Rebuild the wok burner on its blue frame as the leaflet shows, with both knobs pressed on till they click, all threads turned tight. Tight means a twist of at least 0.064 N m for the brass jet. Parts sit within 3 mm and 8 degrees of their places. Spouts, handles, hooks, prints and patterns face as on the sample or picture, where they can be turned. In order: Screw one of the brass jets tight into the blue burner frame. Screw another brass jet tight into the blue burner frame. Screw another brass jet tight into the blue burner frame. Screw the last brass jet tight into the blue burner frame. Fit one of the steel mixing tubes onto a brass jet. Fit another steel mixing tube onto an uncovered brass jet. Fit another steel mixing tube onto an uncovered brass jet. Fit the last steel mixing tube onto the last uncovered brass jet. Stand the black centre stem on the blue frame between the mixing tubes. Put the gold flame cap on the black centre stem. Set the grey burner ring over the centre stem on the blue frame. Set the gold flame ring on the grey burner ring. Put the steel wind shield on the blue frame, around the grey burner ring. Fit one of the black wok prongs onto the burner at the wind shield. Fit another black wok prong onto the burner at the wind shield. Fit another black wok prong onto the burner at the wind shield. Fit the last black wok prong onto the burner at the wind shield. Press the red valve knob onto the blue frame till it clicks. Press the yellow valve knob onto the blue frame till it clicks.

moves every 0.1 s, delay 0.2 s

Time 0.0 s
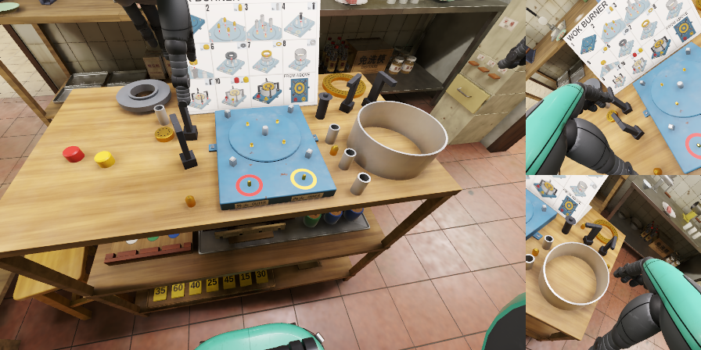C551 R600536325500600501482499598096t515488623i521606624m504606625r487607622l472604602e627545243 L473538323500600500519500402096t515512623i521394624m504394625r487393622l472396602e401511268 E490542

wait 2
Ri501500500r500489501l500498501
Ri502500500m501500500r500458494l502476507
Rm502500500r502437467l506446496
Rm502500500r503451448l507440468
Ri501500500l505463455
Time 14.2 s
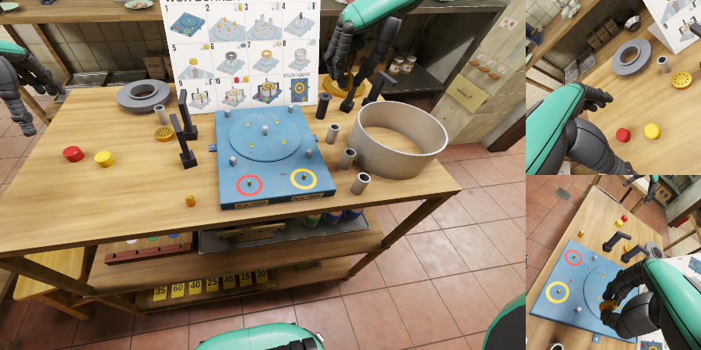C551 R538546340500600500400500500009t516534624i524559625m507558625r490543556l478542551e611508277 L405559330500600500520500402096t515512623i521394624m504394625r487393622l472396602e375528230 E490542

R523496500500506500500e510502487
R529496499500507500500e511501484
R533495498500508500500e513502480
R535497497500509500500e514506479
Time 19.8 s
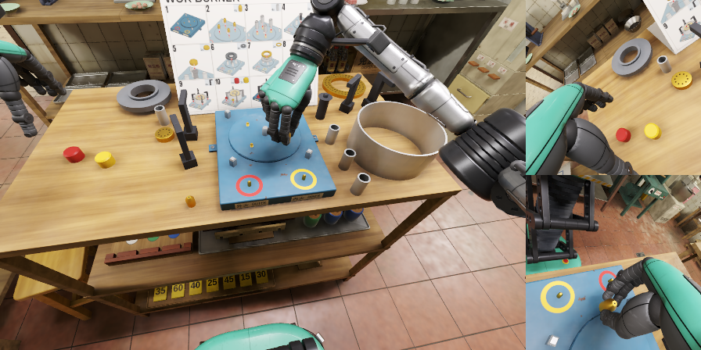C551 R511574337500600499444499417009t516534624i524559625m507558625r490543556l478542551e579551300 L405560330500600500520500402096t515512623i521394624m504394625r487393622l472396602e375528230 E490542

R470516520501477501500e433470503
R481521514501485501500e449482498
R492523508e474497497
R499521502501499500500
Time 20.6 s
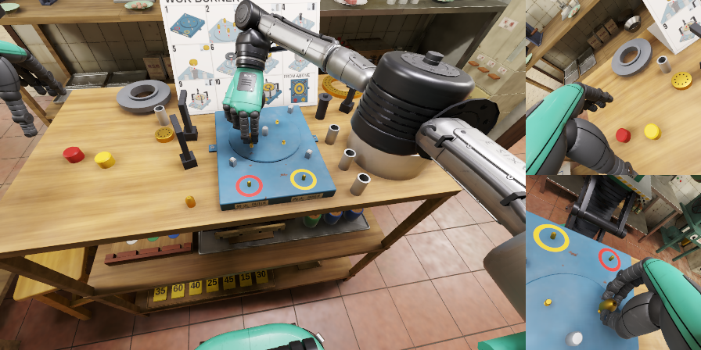C551 R496585348500600500483500401009t516534624i524559625m507558625r490543556l478542551e542536306 L405560330500600500520500402096t515512623i521394624m504394625r487393622l472396602e375528230 E490542

R498503501
R497505501
R497506500
R499505500
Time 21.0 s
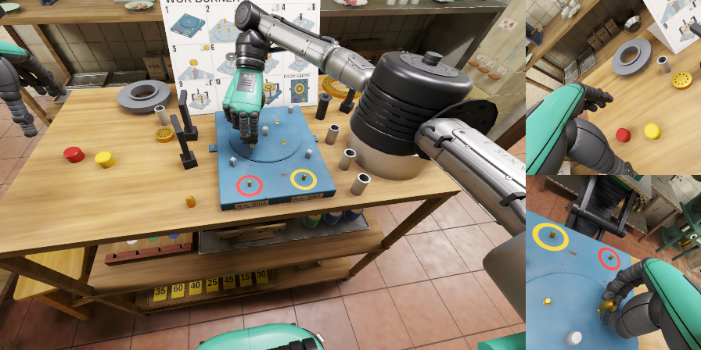C551 R495586348500600500483500402009t516534624i524559625m507558625r490543556l478542551e542536306 L405560330500600500520500402096t515512623i521394624m504394625r487393622l472396602e375528230 E490542

R500505500
R500505500
R500504500
R500504500
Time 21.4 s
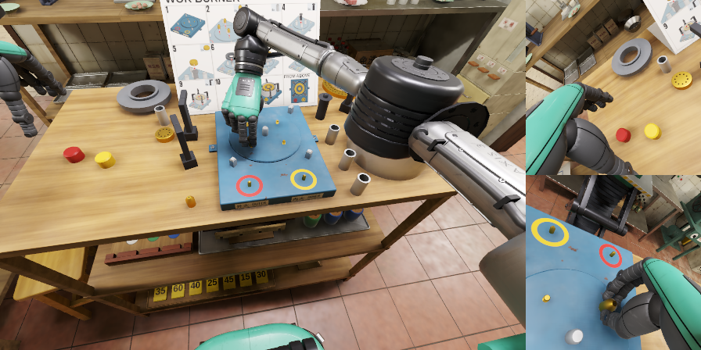C551 R495588348500600500483500402009t516534624i524559625m507558625r490543556l478542551e540537305 L405560330500600500520500402096t515512623i521394624m504394625r487393622l472396602e375528230 E490542

hold
hold
hold
R500502500500501500500t501522492i498490497m498487494
R500502500500505500500t501524491m498486493
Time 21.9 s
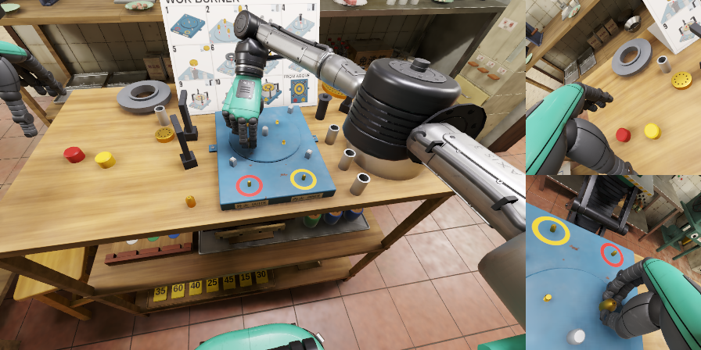C551 R495589348500600500483500402009t516534624i524559625m507558625r490543556l478542551e540538305 L405560330500600500520500402096t515512623i521394624m504394625r487393622l472396602e375528230 E490542

R500501500500511500500i498489496m499487493
R501501499500520499500t501524490m500489494
R501500499500530499500
R501500499500542499500
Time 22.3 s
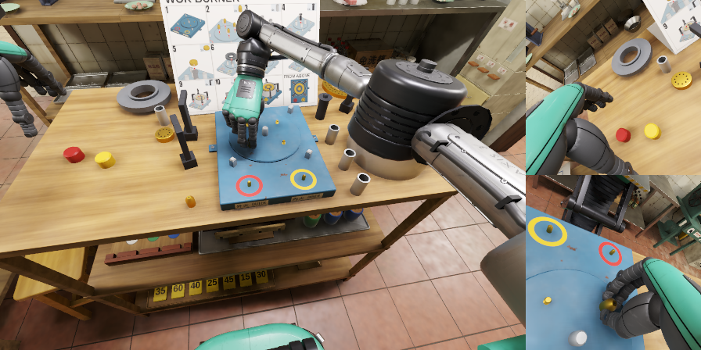C551 R495589348500600500476500403008t517534624i524559625m505557625r490543556l478542551e543539306 L405560330500600500520500402096t515512623i521394624m504394625r487393622l472396602e375528230 E490542

R501500500500550500500
R500500500500554500500
R500501500500555499500
R499501500500555499500
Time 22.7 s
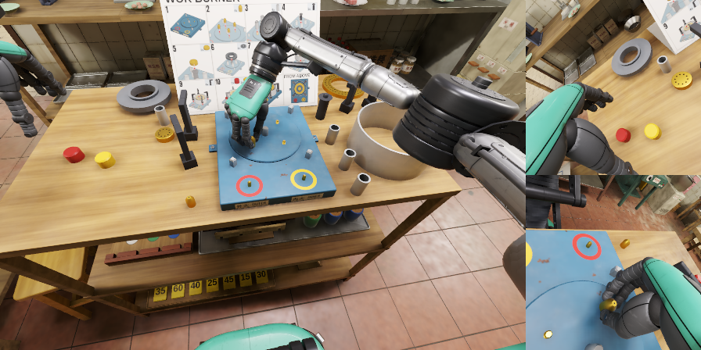C551 R495589348501600500430501428008t516534624i525559625m505557625r490543556l478542551e562543306 L405560330500600500520500402096t515512623i521394624m504394625r487393622l472396602e375528230 E490542

R499501500501554499500
R499501500501554499500
R499502500500554500500
R499501500500541501500
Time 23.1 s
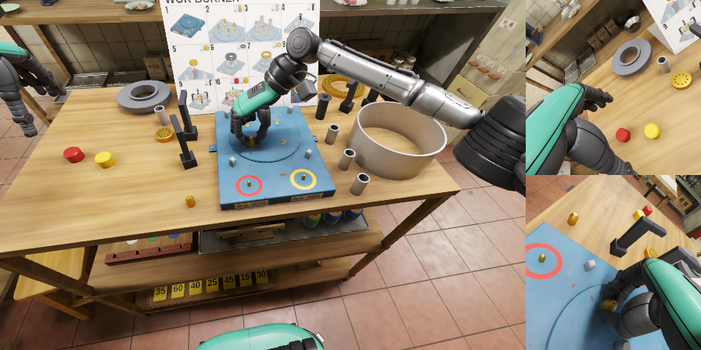C551 R495589349502600500400502496008t516534624i525559625m505556624r490543556l478542551e583546300 L405560330500600500520500402096t515512623i521394624m504394625r487393622l472396602e375528230 E490542

R499501500500521501500
hold
hold
R499501501500501499500
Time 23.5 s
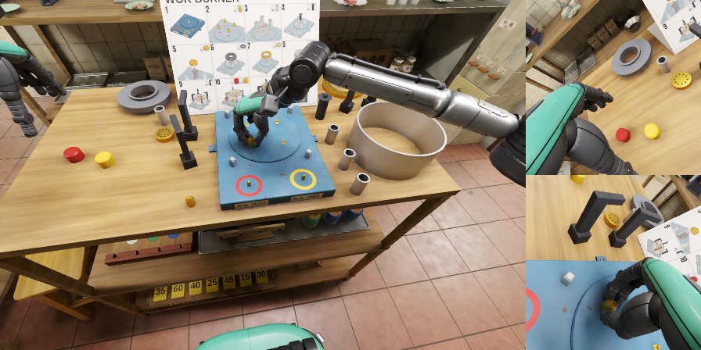C551 R495589348501600500413501549008t516534624i525558625m505556624r490543556l478542551e590544297 L405560330500600500520500402096t515512623i521394624m504394625r487393622l472396602e375528230 E490542

R499501501500505499500
R499500500500510499500
R499500500500520500500t501525490m500490496
R499500500500530499500
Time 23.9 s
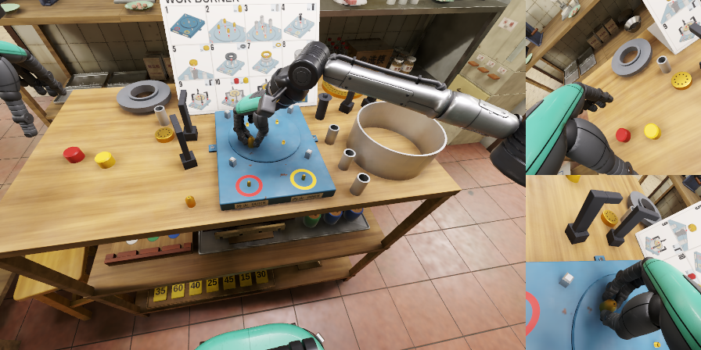C551 R495589348501600500415501553008t516534624i525558625m505556624r490543556l478542551e590544297 L405560330500600500520500402096t515512623i521394624m504394625r487393622l472396602e375528230 E490542

R499500500500542499500
R499500500499550499500e480499511
R499500500500555499500
R499500501500556498500
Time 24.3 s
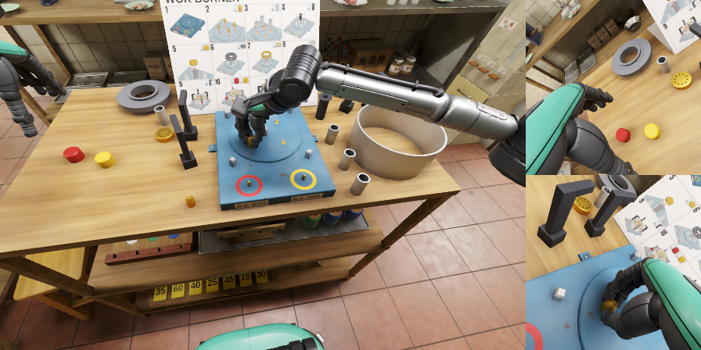C551 R495589348500600499441501581008t515534624i525558625m505557625r490543556l478542551e589544298 L405560330500600500520500402096t515512623i521394624m504394625r487393622l472396602e375528230 E490542

R499500501500556498500
R499500501499556499500e450504513
R499501501499556499500e449497511
R499501500499556498500e449484510
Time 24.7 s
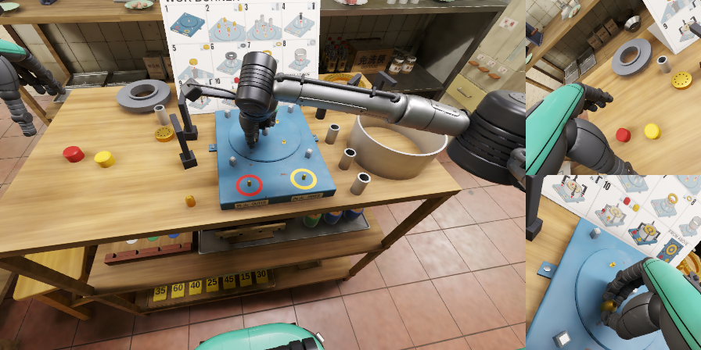C551 R495589348499600499513501599008t514534624i525557625m505557625r490543556l478542551e576545303 L405559330500600500520500402096t515512623i521394624m504394625r487393622l472396602e375528230 E490542

R499501500499556498500t504525490m500488494e450475508
R500501500499556498500e452467505
R500501500499556498500e453466500
R500501501499556498500e454471496
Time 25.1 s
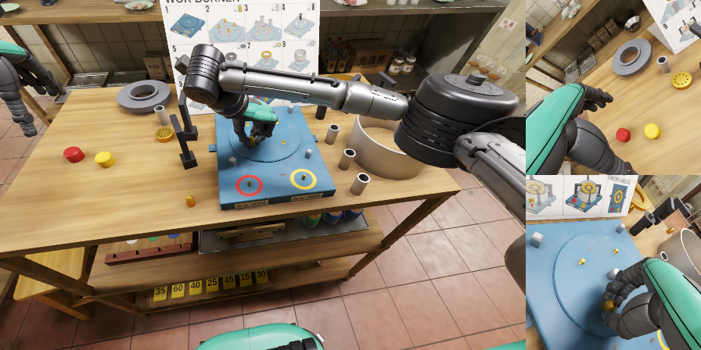C551 R495589348498600500579502562008t514534624i525557625m506558625r490543556l478542551e557541307 L405560330500600500520500402096t515512623i521394624m504394625r487393622l472396602e375528230 E490542

R500501501499556499500e456480493
R499501501499553499500e460489490
R499500501500535500500
Rt505525490
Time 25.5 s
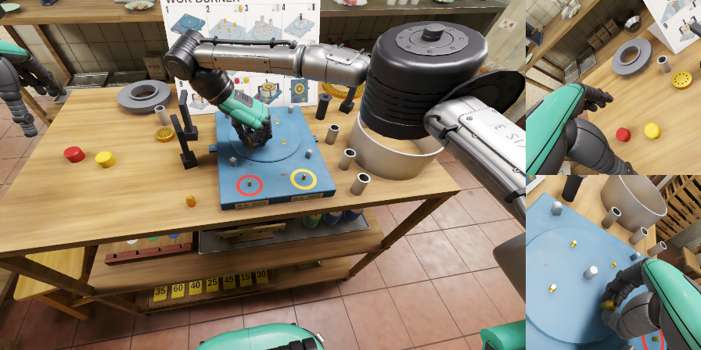C551 R495589348499600501599501489008t514534624i525558625m506558625r490543556l478542551e539529306 L405560330500600500520500402096t515512623i521394624m504394625r487393622l472396602e376528230 E490542

hold
R500501500499500500500
hold
hold
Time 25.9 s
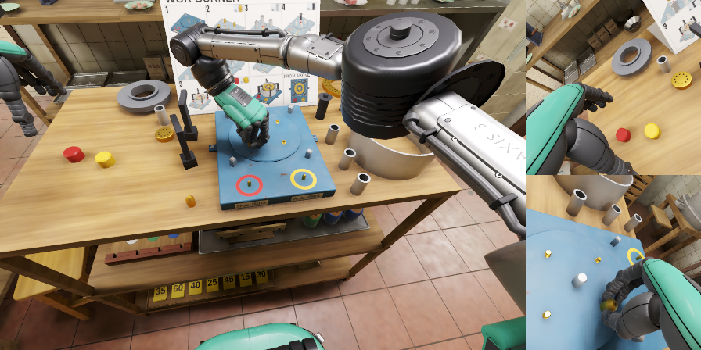C551 R495589348499600501591501460008t515535624i525558625m506558625r490543556l478542551e533528304 L405560330500600500520500402096t515512623i521394624m504394625r487393622l472396602e375528230 E490542

R501501500499499500500t502513496i498495498m500493497
R501501500499498500500t499500500i500499500m500499500
R502501500499495500500t500499500i500501500m500501500
R502501499500490500500t500499500i500502500m500502500
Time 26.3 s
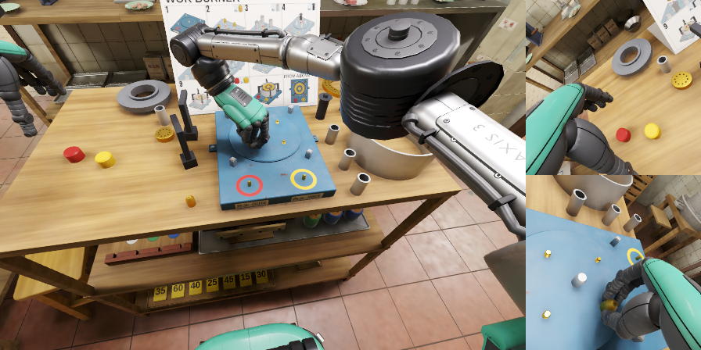C551 R495589348499600501592501460008t515534624i525558625m506558625r490543556l478542551e533528304 L405560330500600500520500402096t515512623i521394624m504394625r487393622l472396602e375528230 E490542

R502501500500479500500t500499500i500502500m500503500e512488502
R501500500499468500500t500499499i500503500m500503500
R501499500499456501500t500496499i500505500m500506500r500499504l500499503
R501499499500448501500t500495499i499505500e532478503
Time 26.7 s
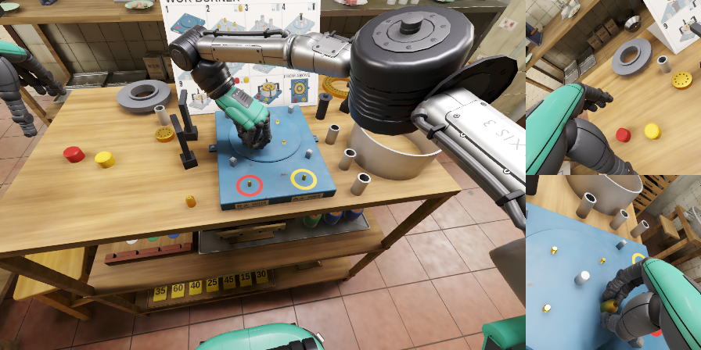C551 R495589348499600501595501469013t515531625i525560625m506560625r490543556l478542551e536526304 L405560330500600500520500402096t515512623i521394624m504394625r487393622l472396602e376528230 E490542

R501499499500444501500t500497500r500497504l501498506
R500499499500444500500r500499505l500499503e537478499
R500499500500444501500m500501500r500499505l500500503
R500499500500443501500t500501501r500500504l500500502e544484495
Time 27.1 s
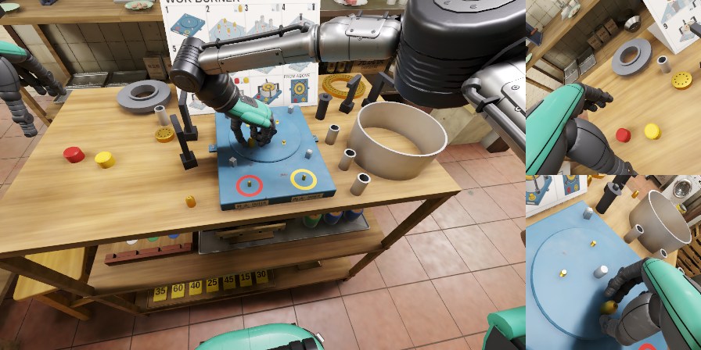C551 R496589348499600500591501541024t515526624i524566625m506566625r490541560l478540554e548518306 L405560330500600500520500402096t515512623i521394624m504394625r487393622l472396602e375528230 E490542

R500500499500443501500
R499499499500443501500r500500501l501499502e546494491
R500500499500444501500l501500501
R500499500500444501500l501500501e543502488
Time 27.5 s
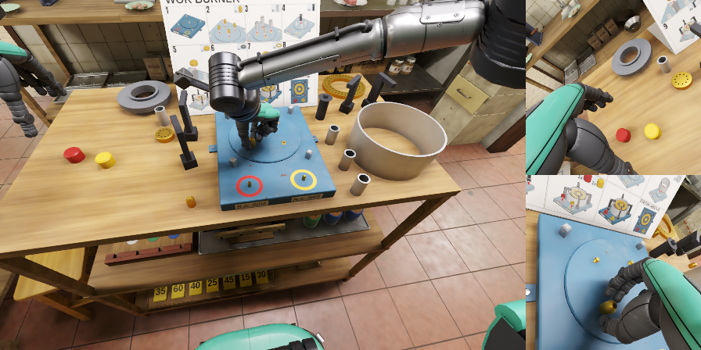C551 R495589349500600499534501594024t515527625i524566625m506567625r490540565l478540558e565512304 L405560330500600500520500402096t515512623i521394624m504394625r487393622l472396602e375528230 E490542

R500499500500449501500r500500501l500500501
R500499501500453501500
R500500501499457501500
R500500501499460502500e511508497
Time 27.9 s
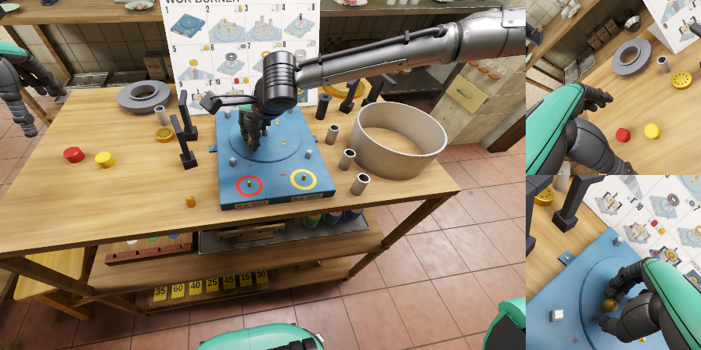C551 R495589348501600499459501591024t515527625i524566625m506567625r490540566l479539559e581512300 L405560330500600500520500402096t515512623i521394624m504394625r487393622l472396602e375528230 E490542

R499499501500462502500
R499499501500461501500e506533503
R500499501500459501500e503549505
R501500501500456501500e493548507
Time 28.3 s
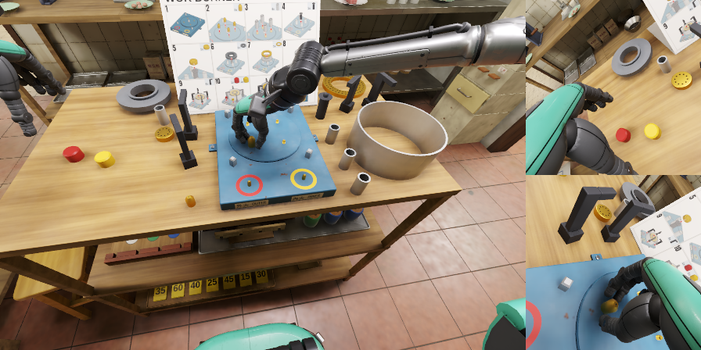C551 R495589348501600500416501554024t515527625i524566625m506567625r490540566l479539560e587516299 L405559330500600500520500402096t515512623i521394624m504394625r487393622l472396602e375528230 E490542

R501501501500452501500
R499500500500446501500
R499500500500443501500
R499501500500442501500e442506514
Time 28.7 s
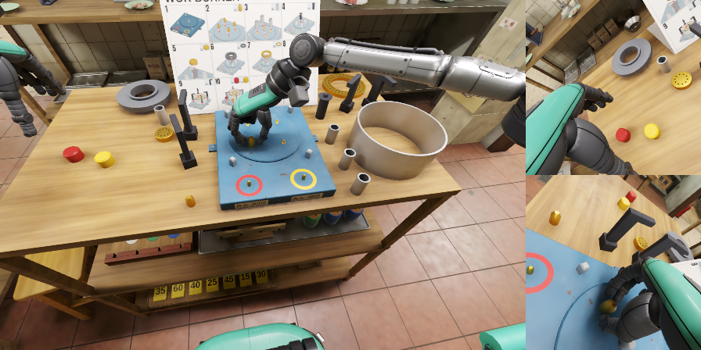C551 R495589348501600500400501497024t515527625i524566625m506567625r490540566l479539560e584533301 L405559330500600500520500402096t515512623i521394624m504394625r487393622l472396602e375528230 E490542

R499501500500443500500
R500500500501443500500e429493506
R500500500501442500500
R500499500501443500500
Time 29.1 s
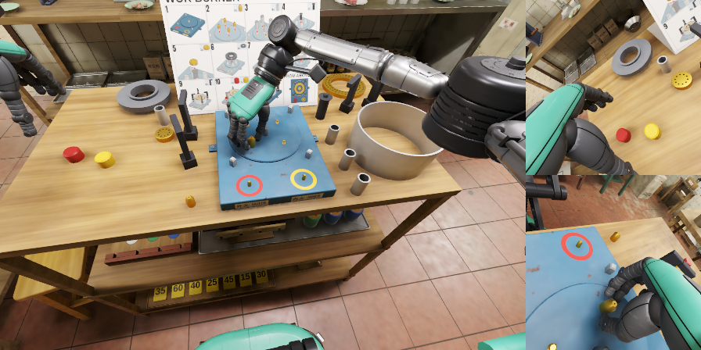C551 R495589348500600500432500427024t515527625i524566625m506567625r490540566l479539560e563537307 L405560330500600500520500402096t515512623i521394624m504394625r487393622l472396602e375528230 E490542

R500500499501454499500
R501500499501468498500
R502499500502477498500e472489492
R502498501502479499500
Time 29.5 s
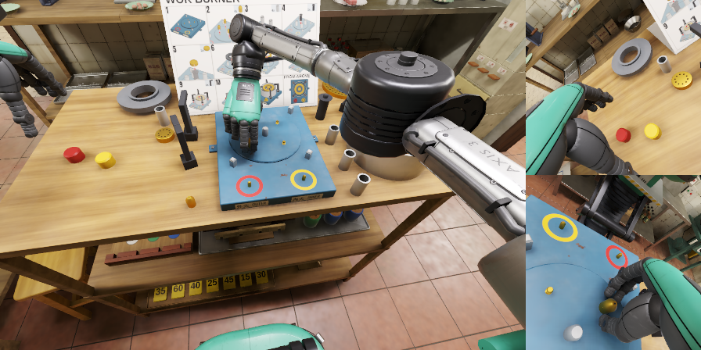C551 R495590348498600499500499400024t515527625i524566625m506567625r490540566l479539560e535536304 L405560330500600500520500402096t515512623i521394624m504394625r487393622l472396602e376528230 E490542

R502498501501480500500e483491494
R501500500500482500500
R501499501500489499500
hold
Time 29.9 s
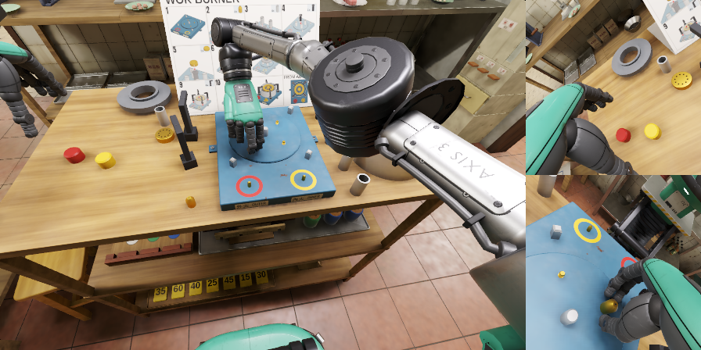C551 R495590348499600501530501405024t515527625i524566625m506567625r490540566l479539560e526533301 L405560330500600500520500402096t515512623i521394624m504394625r487393622l472396602e375528230 E490542

R501500500500500500500
R501500500
hold
Rt500502500m500499500
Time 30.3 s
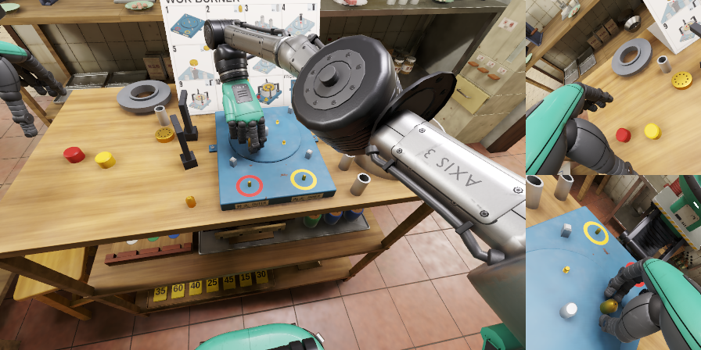C551 R495589348500600501539501408024t515527625i524566625m506567625r490540566l479539560e524532300 L405560330500600500520500402096t515512623i521394624m504394625r487393622l472396602e375528230 E490542

R500499500t500506500i500497501m500495500
R500499500500501500500t500506500
R500498500500504500500t500505500i500495500m500495500
R500499500500508500500t501503499i500498499m500500499
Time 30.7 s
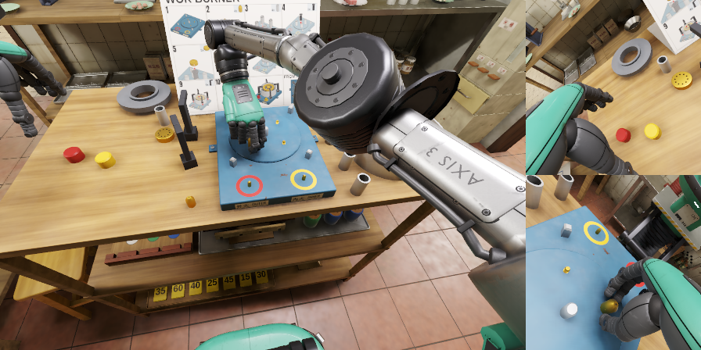C551 R495589348500600501539501408020t515529625i524566625m506565625r490540566l479539560e524532300 L405560330500600500520500402096t515512623i521394624m504394625r487393622l472396602e376528230 E490542

R500499500500517500500t501509497i499496499m500498499r500500498l500500499
R500500500500527499500t502516494i499494498m500495497r500500497l501500497
R501500500500539499500t502520493i499492497m500493497
R500500499500549499500t503523490i498490496m500492496r500500497l501501497e562485517
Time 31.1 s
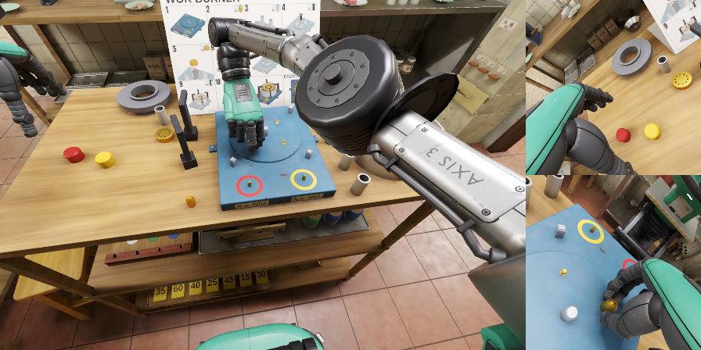C551 R495589348500600501528501404013t515533624i524561625m506562625r490540566l479539560e525533300 L405560330500600500520500402096t515512623i521394624m504394625r487393622l472396602e376528230 E490542

R500498499500556500500r500500497e579491515
R500497499500558500500t504523491i498490497m499492497l500500498e582499508
R499497499501558500500r500500497l500500498
R499497499501558500500i498489496l500500498
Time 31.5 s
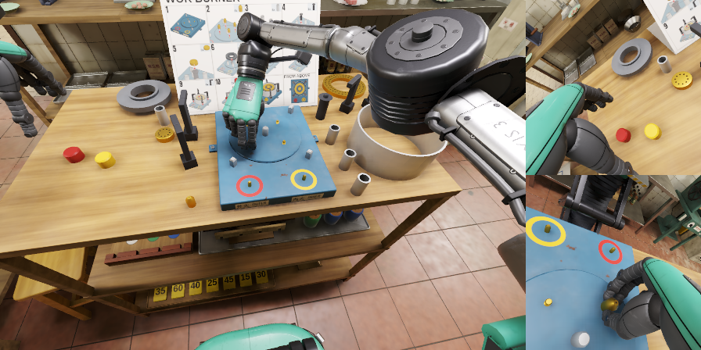C551 R495590348502600501465501406009t514535623i523560624m506559623r491540562l479540556e546528306 L405560330500600500520500402096t515512623i521394624m504394625r487393622l472396602e376528230 E490542

R499497499501558501500t504521492r499500497l500501498e561484487
R499497499500558501500t503520492i498490496m500494497l500501498
R499497499500555501500t503520493m501495498r500501498l500501498e535470484
R498498499500550500500t503519493i498491497
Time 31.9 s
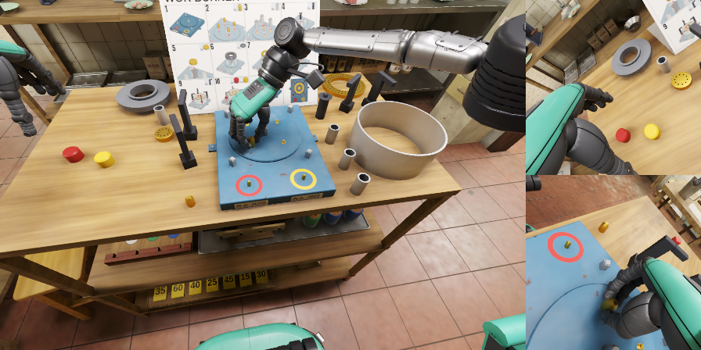C551 R495589348502600501413503451008t515536624i524560625m505558623r491540559l479540554e573525305 L405559330500600500520500402096t515512623i521394624m504394625r487393622l472396602e375528230 E490542

R498498499500544500500r500501499l500501499e501455488 Le500501500
R498498499500536500500t502518493i499492497m500495498r499501499
R498498499500529500500t502518494
R498499500500525499500t503517494i499493497m500496498r500502499
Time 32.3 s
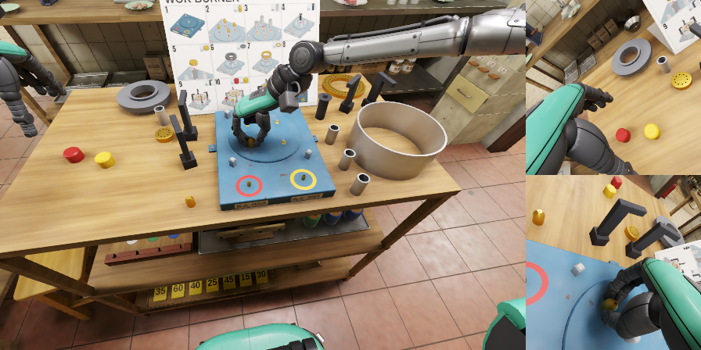C551 R495590348501600499404502529009t515535624i523560625m506559624r490541557l478541551e582511299 L405560330500600500520500402096t515512623i521394624m504394625r487393622l472396602e375528230 E490542

R499499500500524499500i498494498e467462491
R499499500500524499500t504516494e476475493
R499499500500526499500t504517494i498493498e484487496
R499499500501527499500t504518493i498492497m500494497e492497500
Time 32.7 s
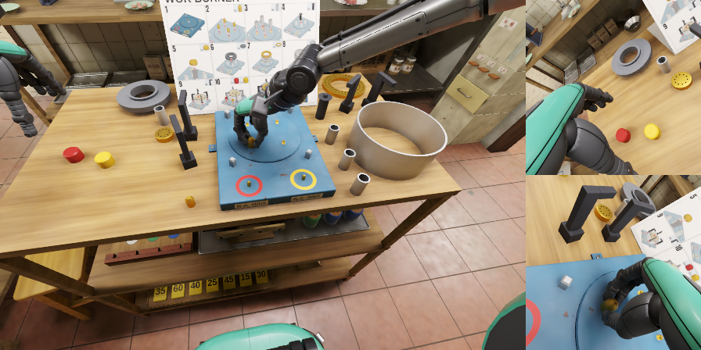C551 R495589348501600499422501562009t514535624i524560624m506559624r490543556l478542551e573495295 L405560330500600500520500402096t515512623i521394624m504394625r487393622l472396602e375528230 E490542

R499499501501527499500t504519493i498491497m500493497e498506504
R499499501501531499500t504520493i498490497e503514508
R499499501500542498500t504520492e499527515
R499498502500552498500e492534519
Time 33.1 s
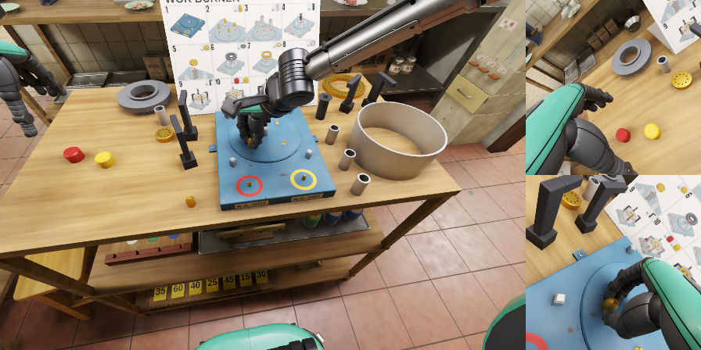C551 R495589348500600499449501586009t514535624i523560625m506559624r490543556l478542551e570492295 L405560330500600500520500402096t515512623i521394624m504394625r487393622l472396602e375528230 E490542

R500498502500557498500t503519493e478533519
R500499502501558498500t503518494m499494498
R500499502501558498500t502517494i499491497
R501498501500558498500t502517494i499493497m500496499e458523509
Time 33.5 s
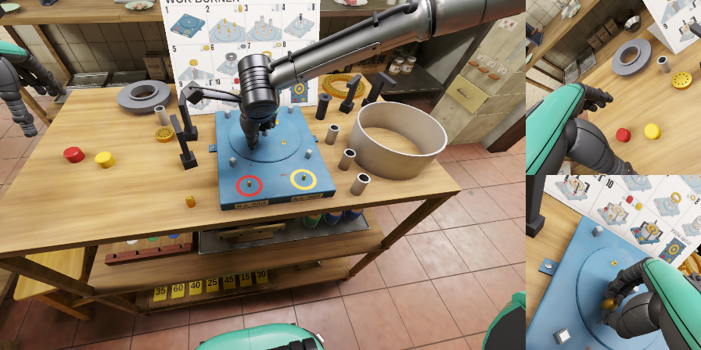C551 R495589348499600498512502599009t515535624i523560625m506559624r490543556l478542551e567504301 L405560330500600500520500402096t515512623i521394624m504394625r487393622l472396602e375528230 E490542

R501499501500559498500t502515495i499494498m500498499
R502499501499559498500t502514495i499495498
R502499501499558498500t502513496m500498499e460522500
R502499501499558498500
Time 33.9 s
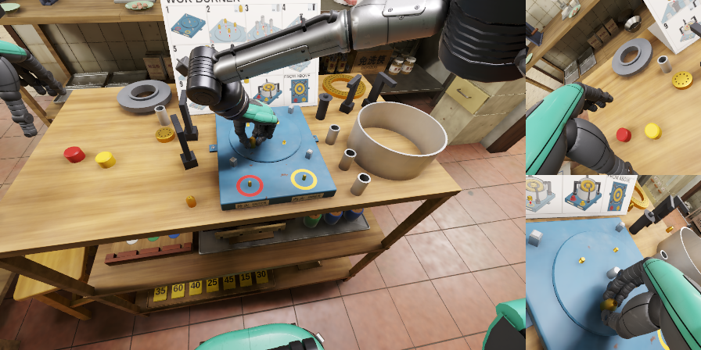C551 R495589348498600500580502561009t515534624i524560625m506558624r490543556l478542551e551512305 L405560330500600500520500402096t515512623i521394624m504394625r487393622l472396602e376528230 E490542

R501498500500558498500t503515495
R501498500500552499500
R502498500499532499500
R502498499i499494498m500496498
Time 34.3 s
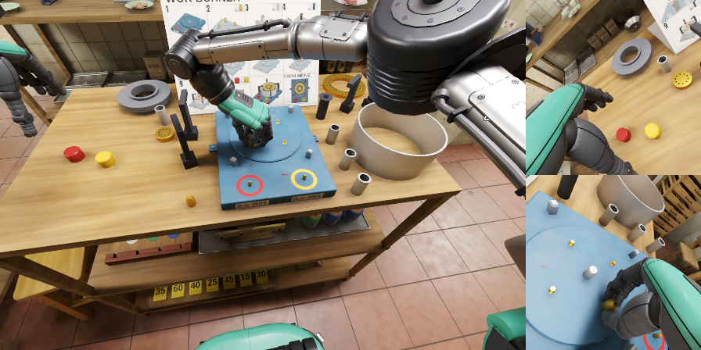C551 R495589348499600501599501485010t514534624i524560625m506559624r490543556l478542551e537522304 L405560330500600500520500402096t515512623i521394624m504394625r487393622l472396602e376528230 E490542

Rt504515495
Rt504516495
Rt503514495
Rt502506498i499498499m500498499e503503500
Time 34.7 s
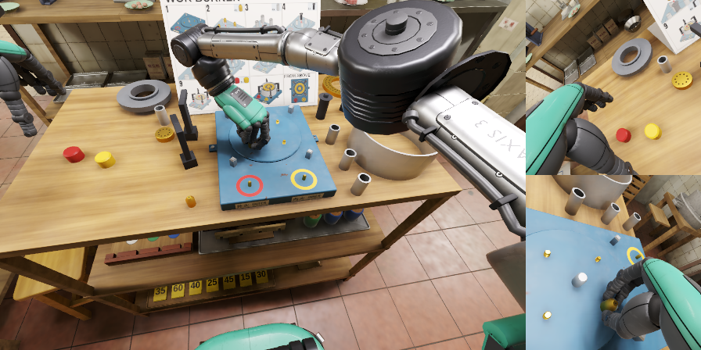C551 R495589348499600501591501458010t514534624i524560625m506559624r490543556l478542551e533526303 L405560330500600500520500402096t515512623i521394624m504394625r487393622l472396602e376528230 E490542

R502498499500499500500t500499500i500501500m500501500
R502499499500496500500t500499500
R502499500499492500500t500499500i500502500m500502500
R501500499499483500500t500499500i500503500m500503500
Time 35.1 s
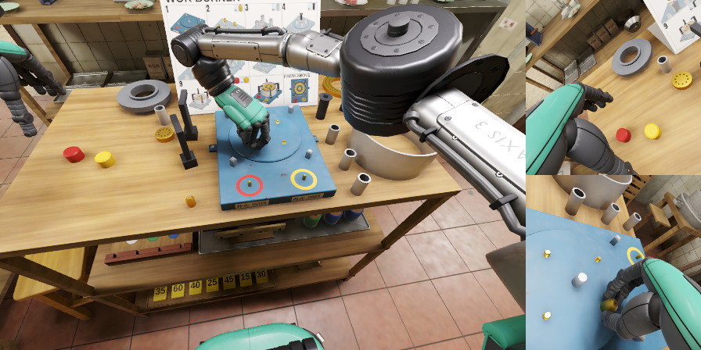C551 R495589348499600501591501459011t514533624i524560625m506559624r490543556l478542551e533527304 L405560330500600500520500402096t515512623i521394624m504394625r487393622l472396602e376528230 E490542

R501500499499472500500t501498499i500504500m500504500
R501500499500459501500t501497499i500502500
R501500500500450501500
R500500499500444501500t500499500
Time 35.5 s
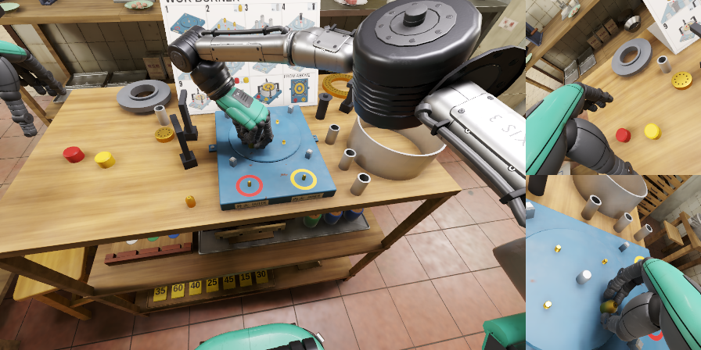C551 R496589348499600500598501480018t514530624i524563625m506563624r490543556l478542551e537525304 L405560330500600500520500402096t515512623i521394624m504394625r487393622l472396602e376528230 E490542

R500500499500443500500t500499501i500501501m500501501r500498504l501498502
R500499499500443501500i500502501m500502501r500499504l501497503
R500499500500443501500r500498507l500498506
R500499500500443501500t501500500m501501500e546489494
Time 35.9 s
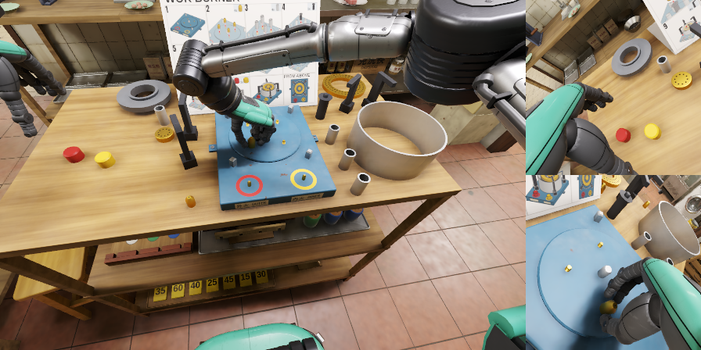C551 R496589348499600500585501552021t514528624i524565625m506564624r490542557l478541551e550517306 L405560330500600500520500402096t515512623i521394624m504394625r487393622l472396602e375528230 E490542

R500500499500443501500r500500503l500500503
R499499499500443501500r500500502l501500502e547497489
R499499499500443501500r500500502e545499487
R500499500500446501500l500500502
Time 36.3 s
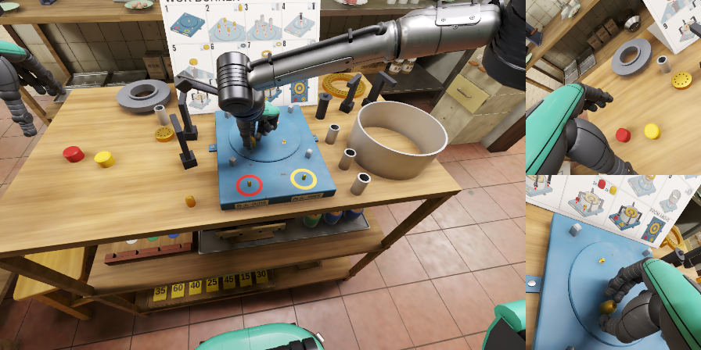C551 R495589348500600499522501598023t515527624i524566625m506566625r490541563l478539557e569513304 L405559330500600500520500402096t515512623i521394624m504394625r487393622l472396602e375528230 E490542

R501501500499450501500r500500501
R500500501499454501500l500500501e519505493
R500500501500458502500
R499499501500461502500
